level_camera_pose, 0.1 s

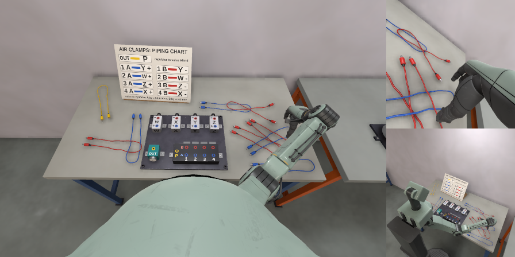R 474 713 499, 5 100 -1, 17 0 98, 66, tips 20 -3 149, 19 113 150, 8 52 89, -13 48 79. Base. Head 0 56. Camera 782, 0 83 56, 100 0 0
R619678375505600499517500598066t500500500i500500500m500500500r500500500 B500500500 E500500

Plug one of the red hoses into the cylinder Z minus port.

R617676379513599497529499596052t499511500i500489500
